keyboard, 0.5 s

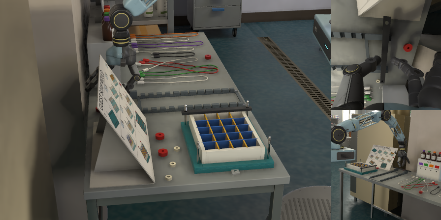R -182 771 1752, -5 100 0, -99 -5 -11, 25, tips 0 -25 176, 30 124 157, 0 24 178, -30 124 157. Base. Camera 1736, -1 44 90, 100 2 0

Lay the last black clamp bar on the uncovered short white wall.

> d3 f24 s8 e1 x1
